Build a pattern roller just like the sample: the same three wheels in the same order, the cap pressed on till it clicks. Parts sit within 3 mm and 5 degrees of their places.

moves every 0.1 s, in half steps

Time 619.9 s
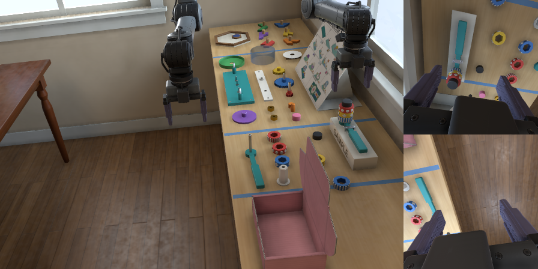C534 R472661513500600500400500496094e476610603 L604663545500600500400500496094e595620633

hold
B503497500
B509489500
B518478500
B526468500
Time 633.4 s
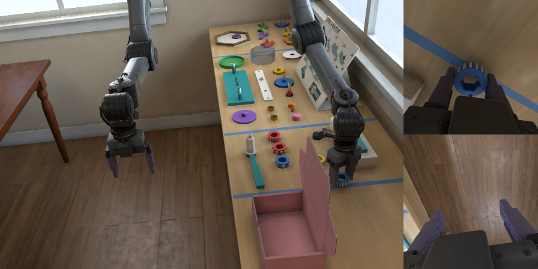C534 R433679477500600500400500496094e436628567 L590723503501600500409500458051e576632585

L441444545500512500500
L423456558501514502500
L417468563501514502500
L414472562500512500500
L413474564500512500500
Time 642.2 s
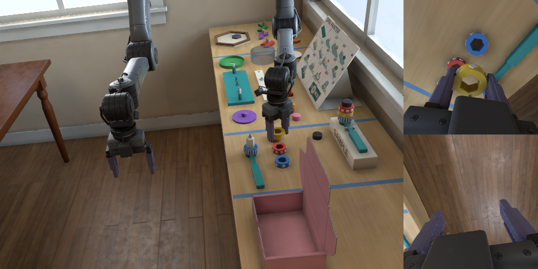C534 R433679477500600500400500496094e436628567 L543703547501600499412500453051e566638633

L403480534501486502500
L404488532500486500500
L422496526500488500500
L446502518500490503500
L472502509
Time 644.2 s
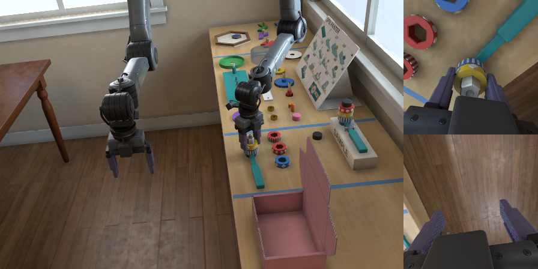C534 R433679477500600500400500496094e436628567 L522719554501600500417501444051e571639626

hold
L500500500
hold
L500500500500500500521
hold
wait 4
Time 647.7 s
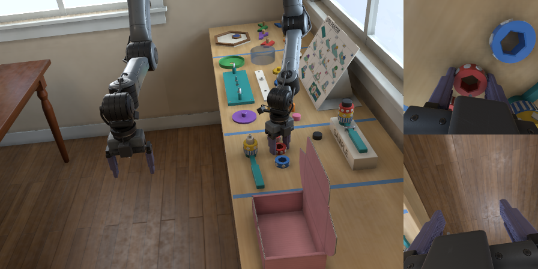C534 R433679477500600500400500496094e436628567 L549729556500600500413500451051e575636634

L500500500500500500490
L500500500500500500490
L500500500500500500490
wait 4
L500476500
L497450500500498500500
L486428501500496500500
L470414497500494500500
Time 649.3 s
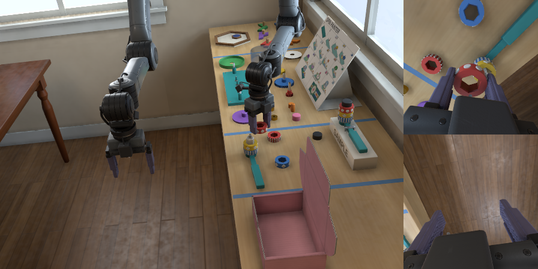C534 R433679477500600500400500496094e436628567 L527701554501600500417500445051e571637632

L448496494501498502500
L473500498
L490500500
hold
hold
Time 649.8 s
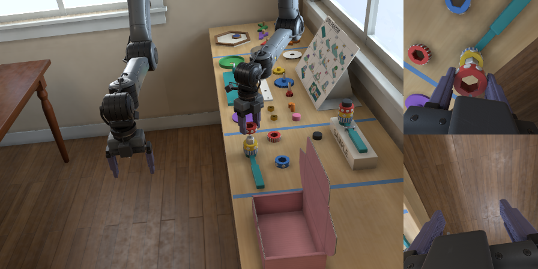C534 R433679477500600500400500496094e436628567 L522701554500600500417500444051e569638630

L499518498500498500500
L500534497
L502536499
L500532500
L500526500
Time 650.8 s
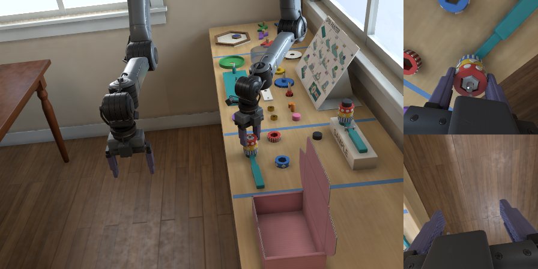C534 R433679477500600500400500496094e436628567 L522714554501600499417500444051e571638627

hold
hold
L503500500500500500521
hold
L500502500
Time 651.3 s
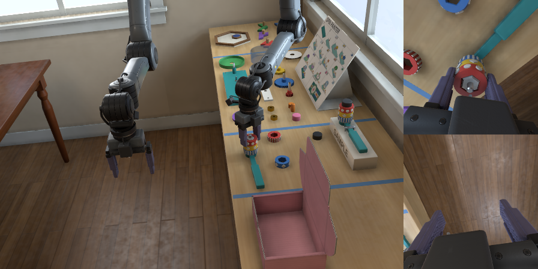C534 R433679477500600500400500496094e436628567 L522714554500600500418500443051e571638627

hold
hold
hold
L500496500
L503476500
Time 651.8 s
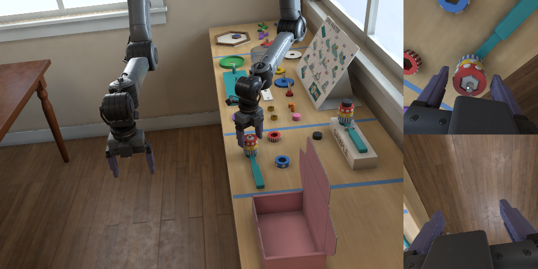C534 R433679477500600500400500496094e436628567 L522713554500600500418500443072e571638627

L510456503
L537454512
L568464521500502500500
L589486528
L595506529500502500500
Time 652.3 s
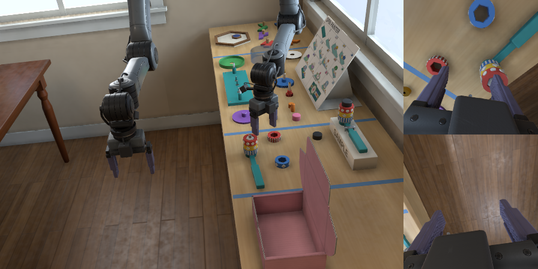C534 R433679477500600500400500496094e436628567 L541705559500600499417500445072e571635643

L596516528
L595522526500502500494
L595526526e486488531
L593530527502502499491e491492522
L595532526
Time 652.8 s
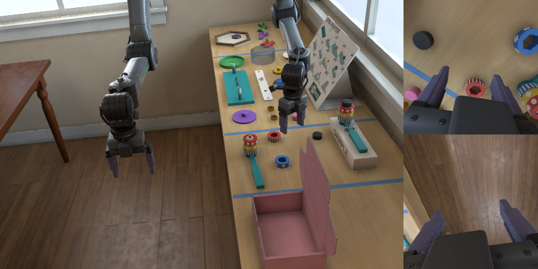C534 R433679477500600500400500496094e436628567 L564712566500600500416500446068e567632651

L591536527
L589538525499500498497
L586536525499502498495
L570528520
L547520512
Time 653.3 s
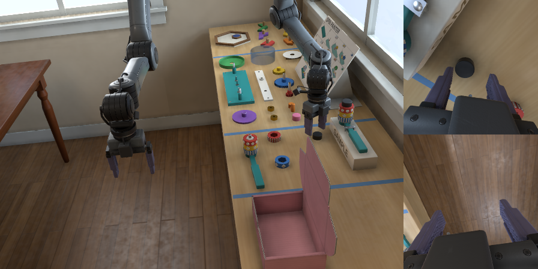C534 R433679477500600500400500496094e436628567 L586721572500600500415500447058e567632651

L522512506
L507504502
hold
hold
L500512500
L500524500
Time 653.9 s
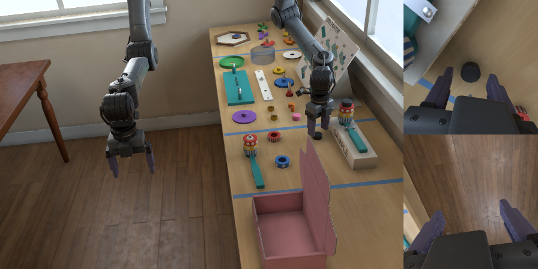C534 R433679477500600500400500496094e436628567 L588723573500600500415500447058e569632651

L500526500
L499520498500500500460
L498512501500500500460
L500506500500500500460
hold
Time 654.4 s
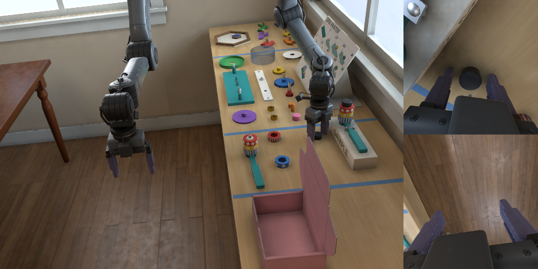C534 R433679477500600500400500496094e436628567 L588728573500600500415500447057e571632650

hold
L500500500500500500460
L500500500500500500490
L500500500500500500490
L500500500500500500490
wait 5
L497476500
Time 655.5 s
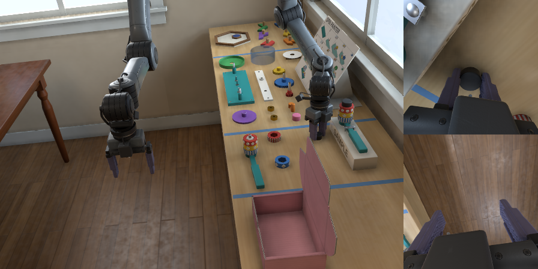C534 R433679477500600500400500496094e436628567 L588727573500600500415500447035e571632649

L490452497
L466440491
L440438483
L420448477
L412460474
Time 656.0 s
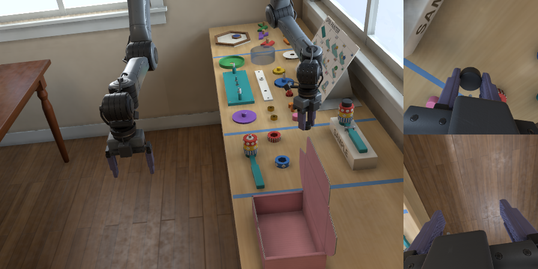C534 R433679477500600500400500496094e436628567 L573712569500600500415500447035e563631653

L407464473
L407466473
L407468473
L407470473
L404474472
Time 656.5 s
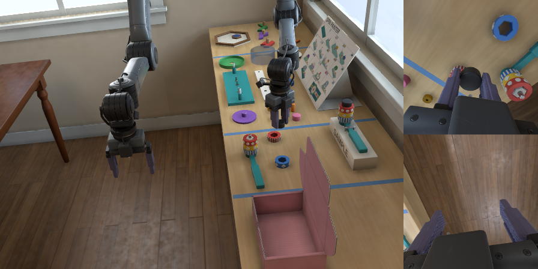C534 R433679477500600500400500496094e436628567 L548703561501600500415501447035e569633648

L404478472
L404486472
L407492473
L426498478
L449500486
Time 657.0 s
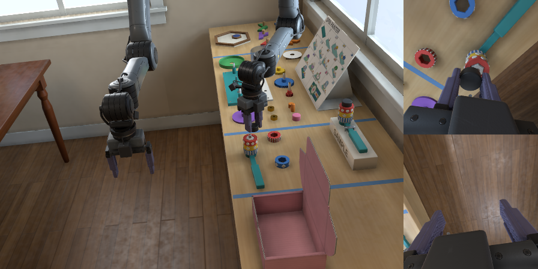C534 R433679477500600500400500496094e436628567 L523701554501600500415501447035e570638631

L472502493
hold
hold
hold
L502512499
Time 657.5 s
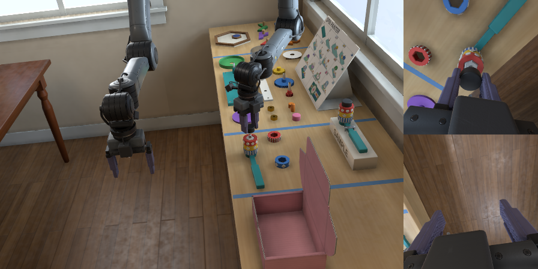C534 R433679477500600500400500496094e436628567 L522701554500600500415500447035e569638630

L500524497
L502524499
L500518500
L500516500
L500518500
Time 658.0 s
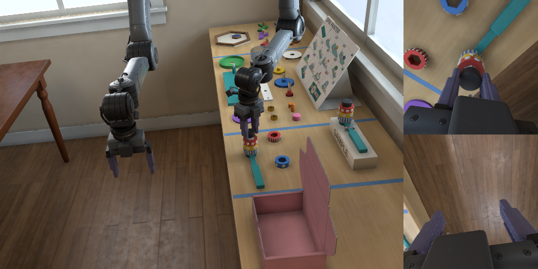C534 R433679477500600500400500496094e436628567 L522706554500600500415500447035e570638629

L500524500
L500522500
L500514500
L500514500
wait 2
L500506500
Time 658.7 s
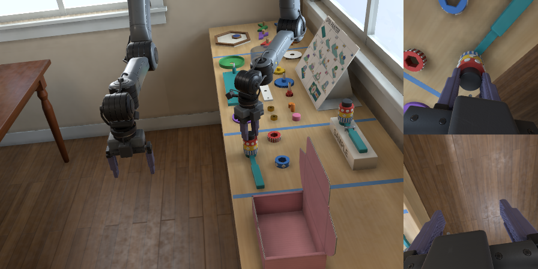C534 R433679477500600500400500496094e436628567 L522708554500600500415500447035e570638628

L500500500
L500494500
L500490500
hold
hold
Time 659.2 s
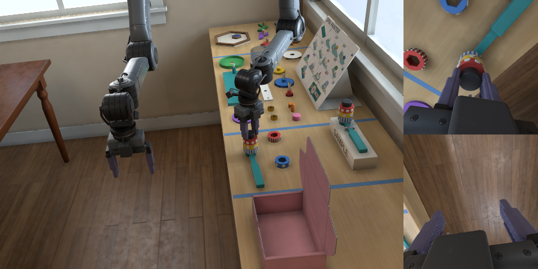C534 R433679477500600500400500496094e436628567 L522707554500600500415500447035e570638629

hold
L500502500
L500508500498500501525
L502506499
hold
hold
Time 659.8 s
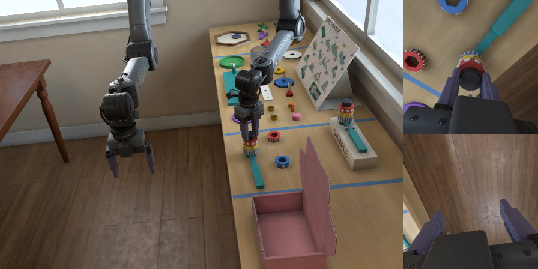C534 R433679477500600500400500496094e436628567 L522708554500600500415500447035e570638629

hold
hold
L500496500500500500513
L500474500
L498446504500500500515
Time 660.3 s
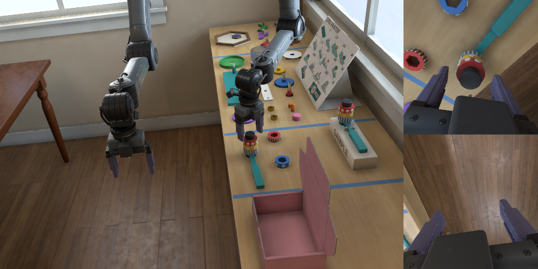C534 R433679477500600500400500496094e436628567 L522706553500600499415499447073e570638629

L494422515e484498522
L491410524502500499507
L492422526
L492444523
L495472514
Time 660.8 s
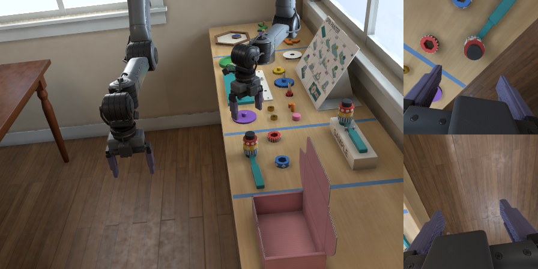C534 R433679477500600500400500496094e436628567 L520686559500600500415500447094e567637636

L498492504
hold
hold
hold
hold
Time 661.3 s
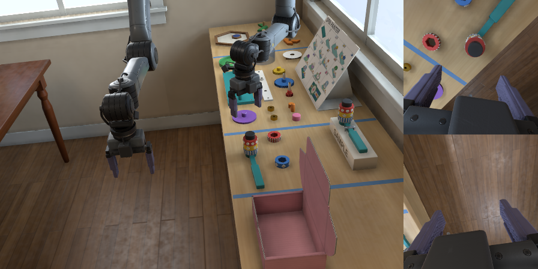C534 R433679477500600500400500496094e436628567 L520685560500600500415500447094e566637636

hold
hold
hold
hold
hold
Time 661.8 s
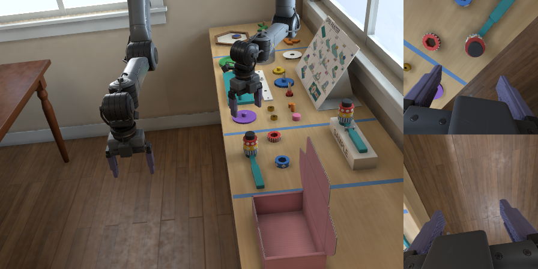C534 R433679477500600500400500496094e436628567 L520685560500600500415500447094e566637636

done
